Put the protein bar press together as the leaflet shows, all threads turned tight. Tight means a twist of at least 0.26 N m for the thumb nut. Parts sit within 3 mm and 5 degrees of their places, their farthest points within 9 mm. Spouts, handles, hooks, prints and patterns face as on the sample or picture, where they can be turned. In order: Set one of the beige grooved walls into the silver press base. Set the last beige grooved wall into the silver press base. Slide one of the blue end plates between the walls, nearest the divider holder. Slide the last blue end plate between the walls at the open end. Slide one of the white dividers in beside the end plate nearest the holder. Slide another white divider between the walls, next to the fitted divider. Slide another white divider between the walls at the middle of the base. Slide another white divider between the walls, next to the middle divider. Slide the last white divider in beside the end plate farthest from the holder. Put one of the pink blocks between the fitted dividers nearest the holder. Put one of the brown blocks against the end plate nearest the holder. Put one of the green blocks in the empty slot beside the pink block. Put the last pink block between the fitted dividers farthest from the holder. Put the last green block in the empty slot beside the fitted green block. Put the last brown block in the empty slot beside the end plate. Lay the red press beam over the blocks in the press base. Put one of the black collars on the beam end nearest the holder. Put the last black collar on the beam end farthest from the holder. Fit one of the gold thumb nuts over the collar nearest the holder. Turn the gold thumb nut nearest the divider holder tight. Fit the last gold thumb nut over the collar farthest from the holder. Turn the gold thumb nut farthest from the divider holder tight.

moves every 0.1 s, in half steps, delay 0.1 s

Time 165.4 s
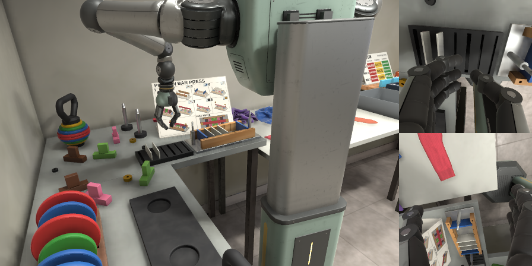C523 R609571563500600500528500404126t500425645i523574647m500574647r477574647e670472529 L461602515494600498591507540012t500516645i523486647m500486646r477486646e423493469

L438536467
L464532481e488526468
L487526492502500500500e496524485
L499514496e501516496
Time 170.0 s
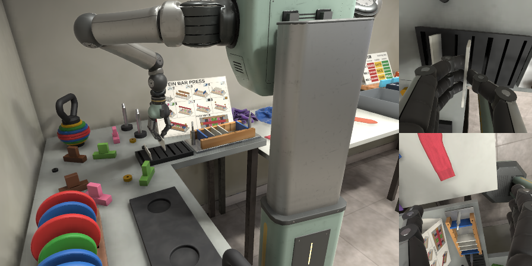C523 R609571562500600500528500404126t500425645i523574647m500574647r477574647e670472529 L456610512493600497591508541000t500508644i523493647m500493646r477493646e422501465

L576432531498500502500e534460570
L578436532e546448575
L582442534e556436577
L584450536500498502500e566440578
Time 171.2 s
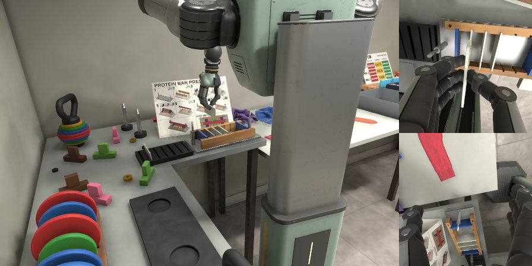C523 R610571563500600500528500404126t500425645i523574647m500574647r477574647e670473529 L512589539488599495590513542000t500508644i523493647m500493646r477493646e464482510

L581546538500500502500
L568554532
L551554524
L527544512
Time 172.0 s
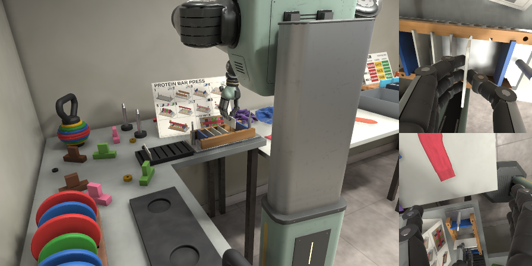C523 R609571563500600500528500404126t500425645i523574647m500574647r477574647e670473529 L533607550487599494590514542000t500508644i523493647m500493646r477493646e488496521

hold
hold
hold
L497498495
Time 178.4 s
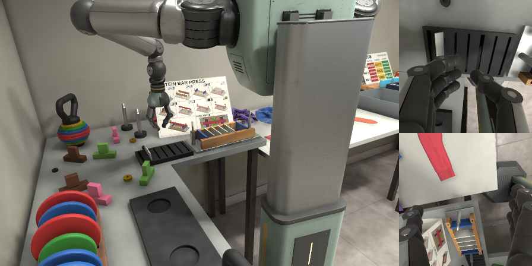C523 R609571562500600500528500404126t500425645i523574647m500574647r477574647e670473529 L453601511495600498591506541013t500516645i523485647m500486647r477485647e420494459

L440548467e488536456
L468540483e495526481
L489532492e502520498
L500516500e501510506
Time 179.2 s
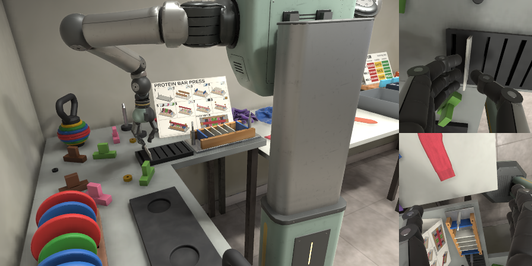C523 R609571563500600500528500404126t500425645i523574647m500574647r477574647e670473529 L440613504495600497591506541013t500516645i523485647m500486647r477485647e418503448

hold
L502498498
L504498499
hold
hold
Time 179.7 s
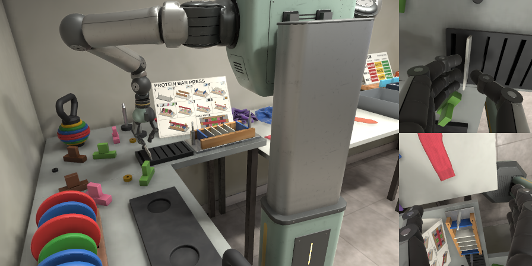C523 R609571563500600500528500404126t500425645i523574647m500574647r477574647e670473529 L440613504495600498591506541013t500516645i523485647m500486647r477485647e418503449

hold
L501510496
L499520496502500502500
L499528496
L498530498
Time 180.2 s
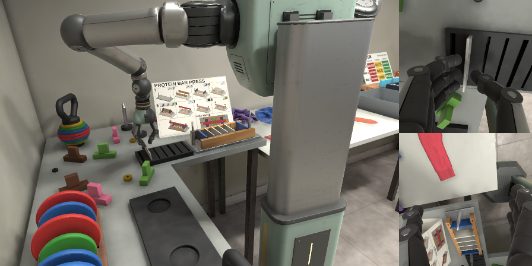C523 R609571563500600500528500404126t500425645i523574647m500574647r477574647e670473529 L440615504494600498591506541013t500516645i523485647m500486647r477485647e418503449

L501528496
L500522498
hold
L500502498
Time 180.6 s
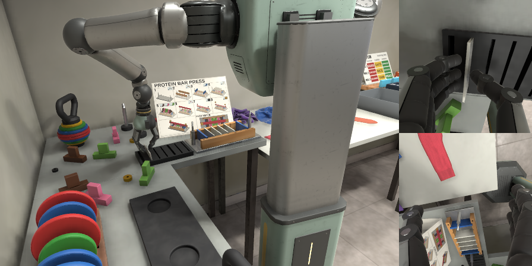C523 R609571563500600500528500404126t500425645i523574647m500574647r477574647e670473529 L440622504494600498591507541013t500516645i523485647m500486647r477485647e418506451

hold
Lt500497500i500504500m500504500r500504500
Lt500495500i500505500m500505500r500506500
Li500505500m500505500
Lt500495500i500506500m500506500r500506500
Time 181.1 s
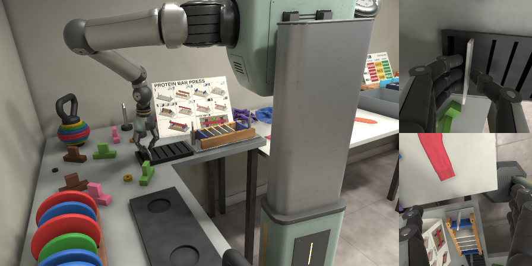C523 R609571563500600500528500404126t500425645i523574647m500574647r477574647e670473529 L440622504494600498591507541008t500515645i523488647m500488647r477488647e418506451

Lt500495500i500505500m500506500r500506500
Lt500499500i500503500m500502500r500502500
Lt500488494i500505497m500506497r500506497
Lt500477487i500511494m500512494r500511494
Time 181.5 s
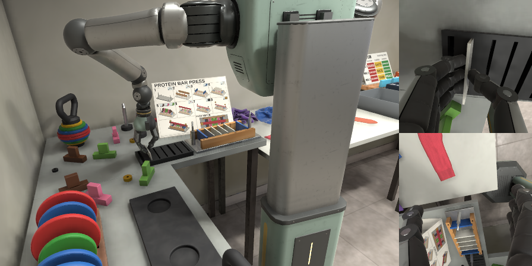C523 R609571563500600500528500404126t500425645i523574647m500574647r477574647e670473529 L440622504494600498591507541001t500512646i523492647m500493648r477493647e418506451

Lt500469480i500516491m500516491r500516491
Lt500471481i500515492
Lt500471481i500516492m500517491r500516491
L502492498r500516492
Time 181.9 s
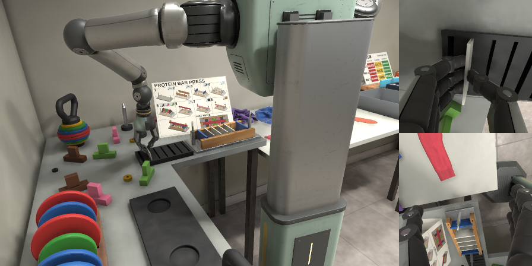C523 R609571563500600500528500404126t500425645i523574647m500574647r477574647e670473529 L440622504494600498591506541000t500509644i523494646m500494646r477494646e418506451

L502480498
L514462504500498502500
L534444513e503476523
L555434524
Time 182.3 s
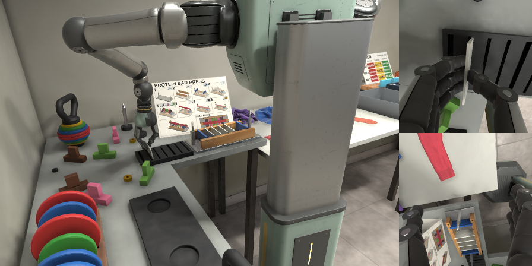C523 R609571562500600500528500404126t500425645i523574647m500574647r477574647e670473529 L442617505493600498591507542000t500509644i523494646m500494646r477494646e418505450

L572430531498500502500
L580432534
L580434536498502502500
L584438536e538458586
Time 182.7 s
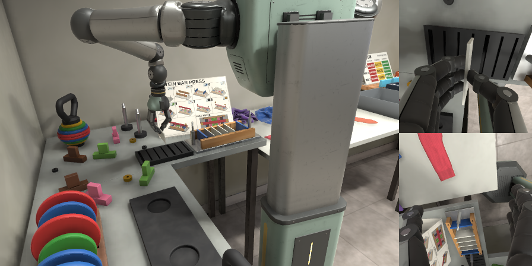C523 R609571563500600500528500404126t500425645i523574647m500574647r477574647e670473529 L457602512492600498591508542000t500509644i523494646m500494646r477494646e420499461

L586444537498500502500e544448589
L589448539e557444593
L591458539498500502500e566448590
L593468542e576450588
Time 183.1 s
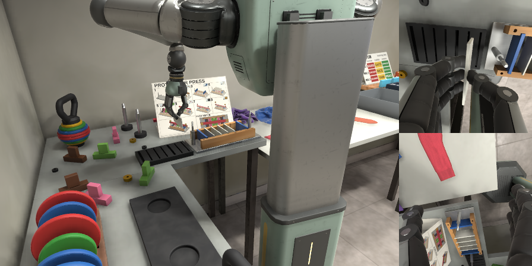C523 R609571563500600500528500404126t500425645i523574647m500574647r477574647e670472529 L475590521490599497591510541000t500509644i523494646m500494646r477494646e430488479

L597478544e587458585
L597490544500500502500e587480581
L597500544498500502500e586498575
L597508544
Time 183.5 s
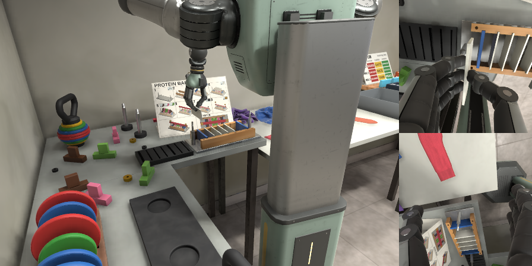C523 R609571563500600500528500404126t500425645i523574647m500574647r477574647e670473529 L497587532489599496590512541000t500509644i523494646m500494646r477494646e447480498

L595512544500500500500
L595516544500500500500
L593522544500500502500e606512550
L593528544e615508543
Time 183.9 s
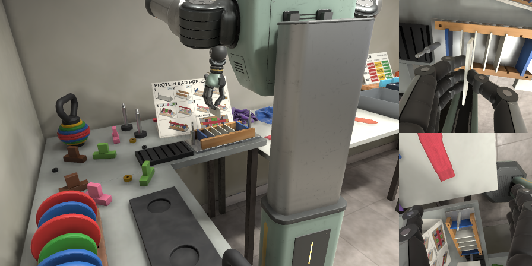C523 R610571563500600500528500404126t500425645i523574647m500574647r477574647e670473529 L517590542488599494590513541000t500509644i523494646m500494646r477494646e467483512

L593534544e612518534
L582544536500500500500e599538526
L565552528500500502500e584556520
L542550518e559558513
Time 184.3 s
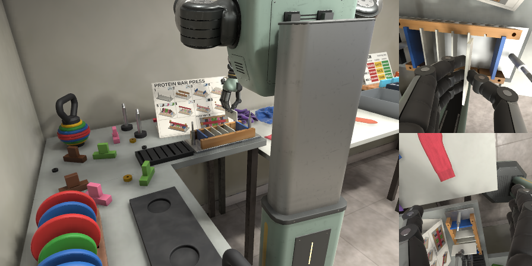C523 R610571563500600500528500404126t500425645i523574647m500574647r477574647e670473529 L537599551486599493590515541000t500509644i523494646m500494646r477494646e491487520

L519542507
L500524500
hold
L499500496
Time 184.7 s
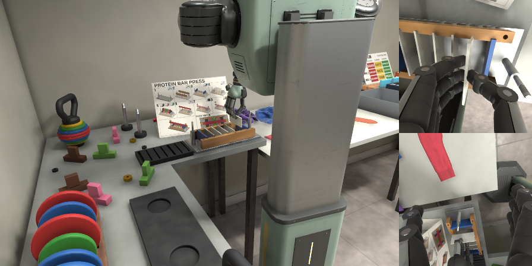C523 R609571563500600500528500404126t500425645i523574647m500574647r477574647e670472529 L541607554486599494590515541000t500509644i523494646m500494646r477494646e499496522

hold
hold
hold
hold
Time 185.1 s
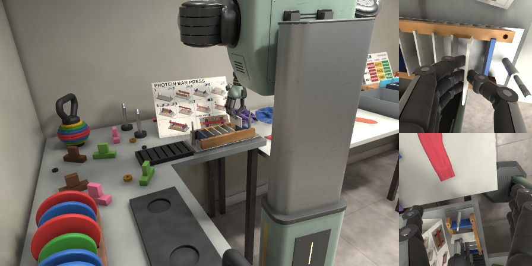C523 R610571563500600500528500404126t500425645i523574647m500574647r477574647e670472529 L541607554486599494590515541000t500509644i523494646m500494646r477494646e499496522

hold
hold
L495498495
hold
hold
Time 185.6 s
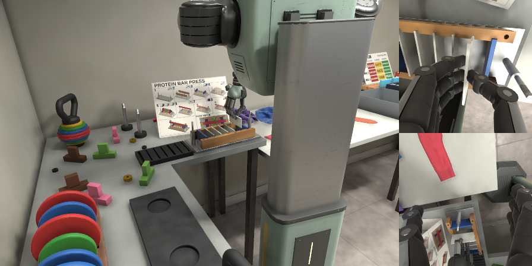C523 R610571563500600500528500404126t500425645i523574647m500574647r477574647e670472529 L540607553486599494590515541000t500509644i523494646m500494646r477494646e498496522

hold
L498502498500500502500
L500506498
L503508496501500504500
L501508496501500504500
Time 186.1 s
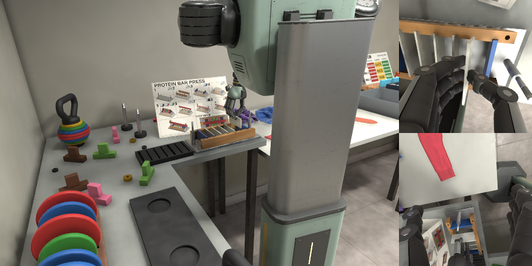C523 R610571563500600500528500404126t500425645i523574647m500574647r477574647e670472529 L541608553485599494590516541000t500509644i523494646m500494646r477494646e499497522

L498508498
L498508498
L498508498
L498508498
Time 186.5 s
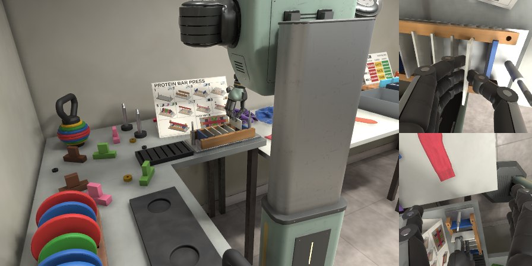C523 R610571563500600500528500404126t500425645i523574647m500574647r477574647e670472529 L541610553483598494589518541000t500509644i523494646m500494646r477494646e501498522

Lt500472483m500518491
hold
hold
L499508496
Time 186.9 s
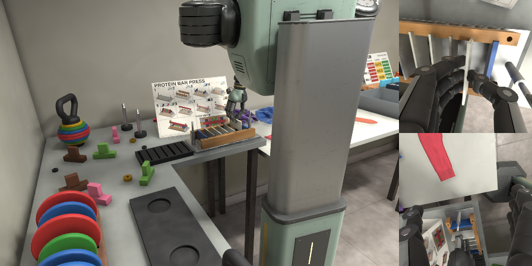C523 R610571563500600500528500404126t500425645i523574647m500574647r477574647e670472529 L541611553483598494590518541000t500509644i523494646m500494646r477494646e502499522

L499520496
L499532496
L498536498
L498530498
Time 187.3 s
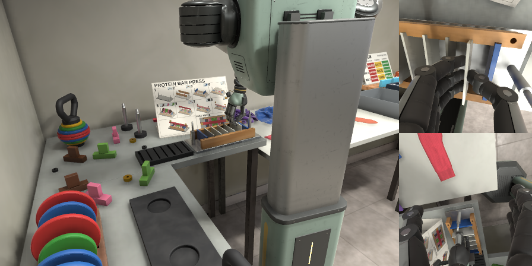C523 R610571563500600500528500404126t500425645i523574647m500574647r477574647e670472529 L541616553483598494590518541000t500509644i523494646m500494646r477494646e503502522

L498518498
L499506496502500500500
Lt500478488i500512495m500514493r500513494
L498498498t500492496i500504498m500505498r500504498
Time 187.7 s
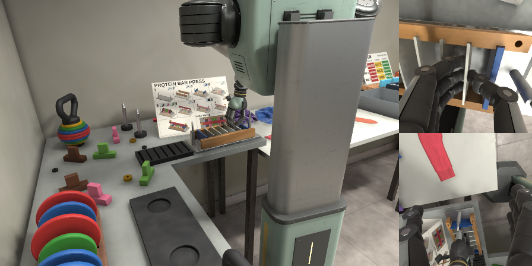C523 R610571563500600500528500404126t500425645i523574647m500574647r477574647e670472529 L541620553483598494589518541000t500509644i523494646m500494646r477494646e504505522

Lt500501500i500499500m500499500r500499500
hold
Lm500499500r500499500
Lt500500499i500499500
Lt500502500i500497500m500497500r500497500
Lt500504499i500496499m500496499r500496499
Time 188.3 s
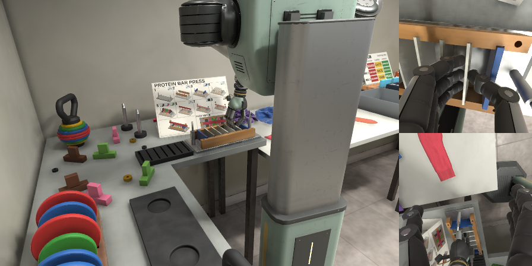C523 R610571563500600500528500404126t500425645i523574647m500574647r477574647e670472529 L541620553483598495589518541002t500512644i523491646m500492647r477492647e504505522

Lt500504500r500497500
Li500497500m500496500r500496500
Lt500501501i500497501
Li500498501
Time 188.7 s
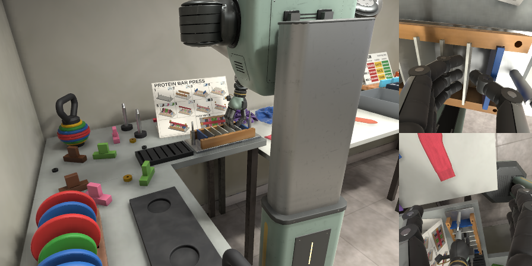C523 R610571563500600500528500404126t500425645i523574647m500574647r477574647e670472529 L541620553483598495589518541009t500515644i523488646m500488646r477488646e504505522

hold
hold
L499490496
L499476496
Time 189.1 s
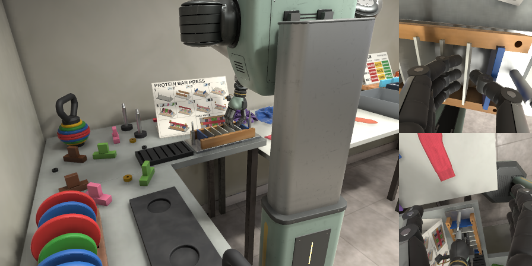C523 R610571563500600500528500404126t500425645i523574647m500574647r477574647e670472529 L541620553483598495589518541011t500515645i523486646m500486646r477486646e504505522

L498456498
L498438498t500501500
L498420498
L499412496
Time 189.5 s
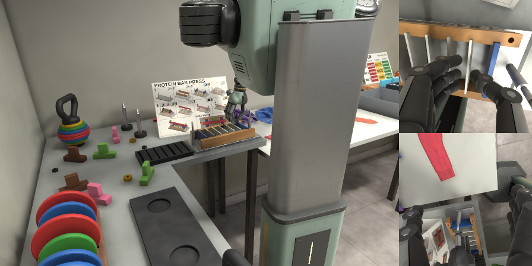C523 R610571563500600500528500404126t500425645i523574647m500574647r477574647e670472529 L541611553483598495589518541011t500515645i523486646m500486646r477486646e501499522

L499414496
L499428496e503444492
L498450498e509454493
L498468498e509472495
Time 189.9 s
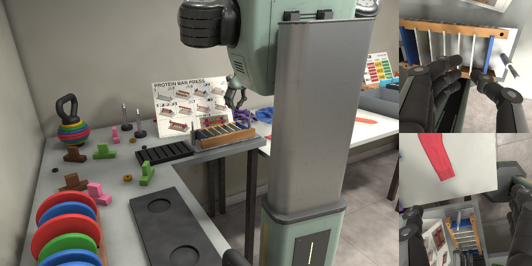C523 R610571563500600500528500404126t500425645i523574647m500574647r477574647e670473529 L541594553483598495589517541012t500516645i523486646m500486646r477486646e499487521

Le504490499
L499496496
hold
hold
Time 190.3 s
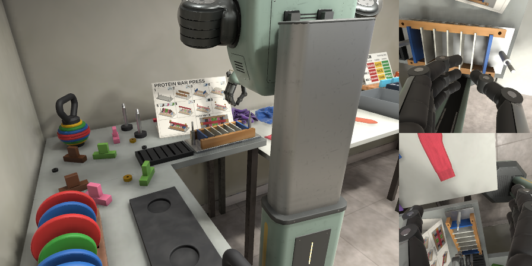C523 R610571563500600500528500404126t500425645i523574647m500574647r477574647e670472529 L541590553483598495589518541012t500516645i523486646m500486646r477486646e499482520

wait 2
Lt500503501i500495502m500496501r500495502
Lt500517506i500480504m500482505r500482505
Lt500537506i500441499m500461505r500441500
Lt500552500i500432491m500450500r500432491
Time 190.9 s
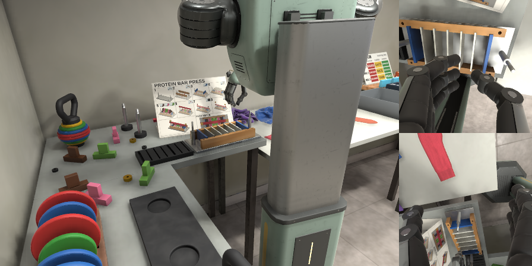C523 R610571563500600500528500404126t500425645i523574647m500574647r477574647e670472529 L541590553483598495589518541021t500520646i523480649m500481648r477480649e499483520

Li500440483m500457495r500439482
Lt500527495i500463481r500462481
Lt500516495
Li500490492r500490492
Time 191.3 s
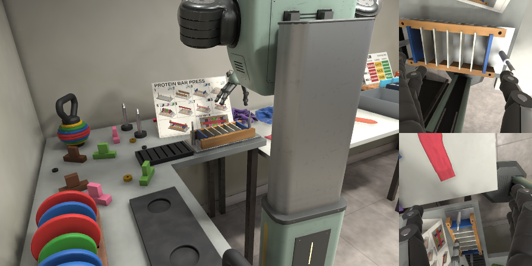C523 R610571563500600500528500404126t500425645i523574647m500574647r477574647e670472529 L541590553483598495589518541120t500567648i523408637m500430648r477407637e499483520

Lt500505498
L496492497
L496480497
L483474491500496500500
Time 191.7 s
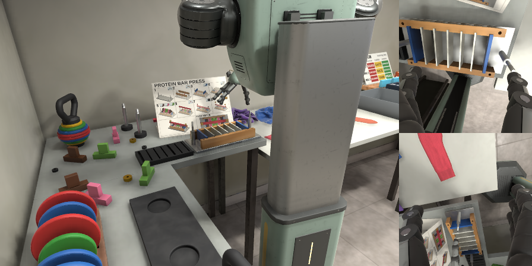C523 R610571563500600500528500404126t500425645i523574647m500574647r477574647e670472529 L541590553483598495589518541126t500575645i523398630m500426646r477398630e499482520

L458480484502486500500
L432488478502476500500t500497500m500504500
L411492471502470500500t500493500m500507500
R496498497 L400492467502466500500t500490500m500510500
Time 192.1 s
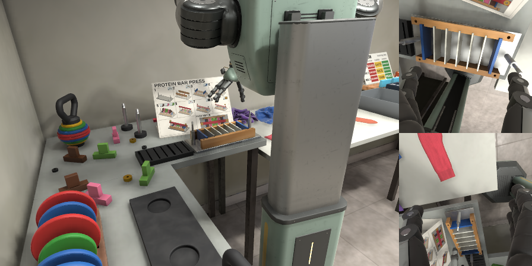C523 R610571563500600500528500404126t500425645i523574647m500574647r477574647e670472529 L533586551483598494585518550126t500575645i523398629m500427647r477397629e490479519

L394494465504464501500t500489500m500510500
L398496465504464503500t500491500m500510500
L398496463502464502500t500492500m500511500e417494460
L398496465502464502500t500494499m500511500
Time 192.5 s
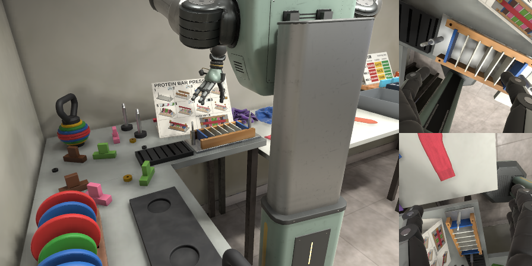C523 R609571563500600500528500404126t500425645i523574647m500574647r477574647e670472529 L511585544485599492569516571105t500563646i523398629m500440647r477397629e468479512

L396496465502464502500t500494499m500511500
L394498465502464502500t500494499m500511500
L396500467502464502500t500493500m500512500
L396502465502464502500t500492500m500511500
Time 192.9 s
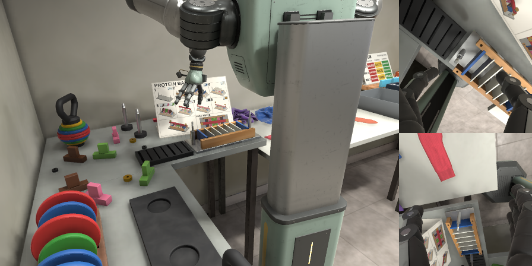C523 R610571563500600500528500404126t500425645i523574647m500574647r477574647e670473529 L489584536486598490547516587085t500556645i523398629m500453647r477397629e450478500

L398504463501464504500t500491500m500505500e440504441
L400504463501464504500t500491500m500504500e448504442
L400504463501464504500t500491500e450508438
L400508463501464504500t500491500e454514439
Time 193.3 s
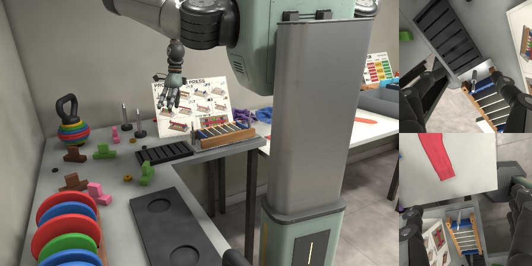C523 R609571563500600500528500404126t500425645i523574647m500574647r477574647e670473529 L466585528487598487521515597067t500547645i523398629m500462647r477397629e436479486

L400510463501466504500t500499500m500507499e460516442
L398510463501464504500t500489498i500504503m500521495r500502502e464516442
L402510464501464504500t500498500i500499500m500499500r500500499e470516445
L400512461501464504500t500497500e475516450
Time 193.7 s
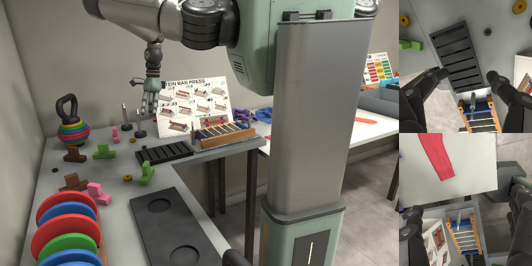C523 R609571563500600500528500404126t500425645i523574647m500574647r477574647e670473529 L444587520488598485494514599052t500540645i523399630m500471645r477398629e427483471

L400512461499466504500
L400514461499466504500r500498498
L402516462499464504500r500498498
L405516460499464504500
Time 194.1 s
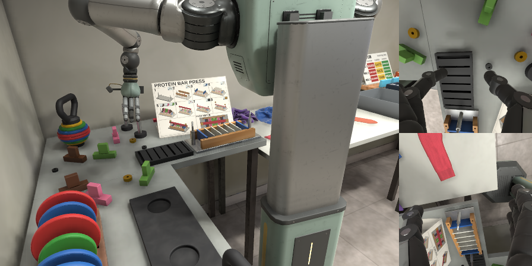C523 R609571563500600500528500404126t500425645i523574647m500574647r477574647e670473529 L423590512490598482468514594055t500538645i523397629m500465647r477401633e421487460

L407516460499466506500
L416514466499470506500r500498498
L429512472499474504500
L447508476500480502500e500502500
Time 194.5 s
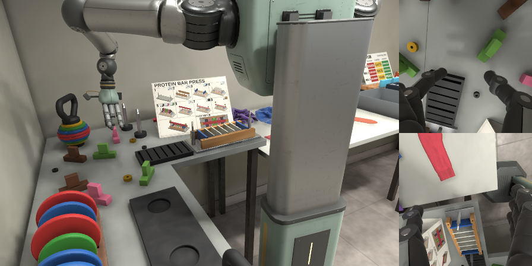C523 R609571563500600500528500404126t500425645i523574647m500574647r477574647e670473529 L402594504493598479445513582055t500538645i523397629m500464647r477403634e419491454

L468504485502486502500r500497498
L485500492
L497498495500498502500r500496497
Lr500495496
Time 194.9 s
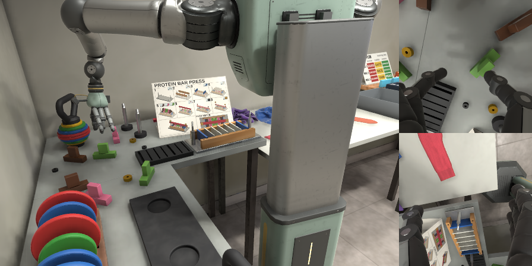C523 R609571563500600500528500404126t500425645i523574647m500574647r477574647e670473529 L394596500494598479436513575055t500538645i523397629m500464647r477402633e419492453

L502498498
hold
hold
hold
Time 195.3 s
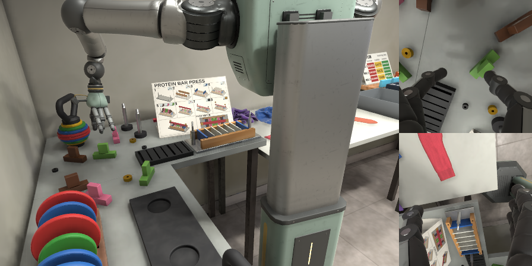C523 R609571563500600500528500404126t500425645i523574647m500574647r477574647e670473529 L394596500494597478435512575055t500538645i523397629m500464647r477397629e419492453

L506498499
L508498501
hold
hold
hold
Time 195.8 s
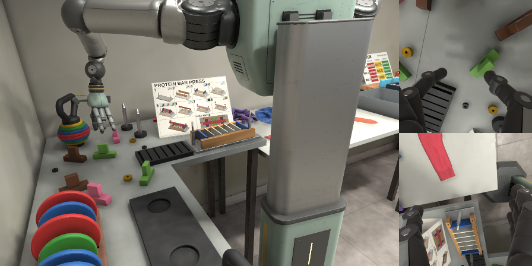C523 R609571563500600500528500404126t500425645i523574647m500574647r477574647e670473529 L394596500493597478435512575055t500538645i523397629m500464647r477397629e419492454

B500498502
B496491512
B491478528
B486465544
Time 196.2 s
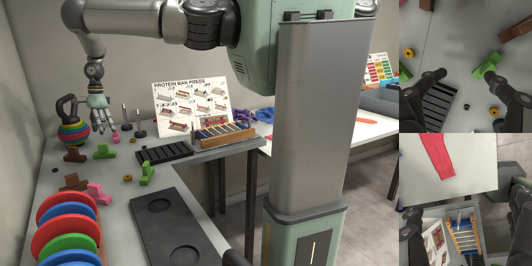C523 R608571564500600500531500405126t500425645i523574647m500574647r477574647e670473531 L395597496494597478434513574055t500538645i523397629m500464647r477397629e420492452

B483455556
B481450563
B480448565
B482451562
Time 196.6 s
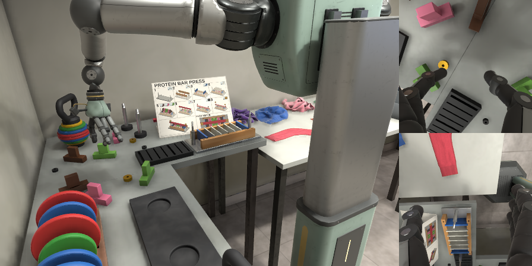C523 R608571567500600500546500411126t500425645i523574647m500574647r477574647e674473544 L409595464498597478422512561055t500538645i523397629m500464647r477397629e438491426

B485458553
B489471538
B493484522
L495502495
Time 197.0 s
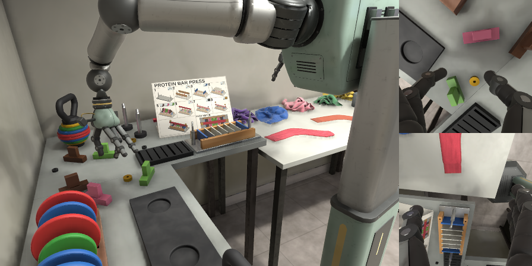C523 R606571571500600500559500419126t500425645i523574647m500574647r477574647e673473559 L424595441501597477414512549055t500538645i523397629m500464647r477397629e461492406

hold
hold
hold
hold
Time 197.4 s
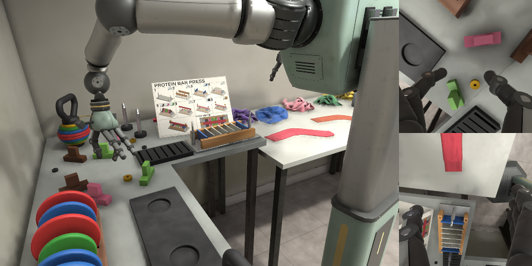C523 R603571571500600500559500419126t500425645i523574647m500574647r477574647e672473560 L422596439501597477414513549055t500538645i523397629m500464647r477397629e462492404

hold
hold
hold
hold
